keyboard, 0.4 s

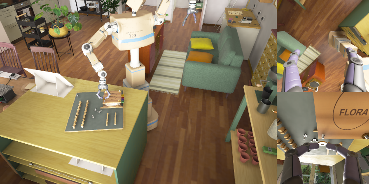R -332 1134 1309, 0 93 -37, 100 0 1, 16, tips 0 -18 130, 0 15 131. L 477 626 1810, 0 100 0, -89 0 -46, 126, tips 0 75 146, 0 -74 147. Base. Camera 1241, -1 63 78, 100 1 0

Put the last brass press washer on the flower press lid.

R> d1 f13 k11 x15 L> w1
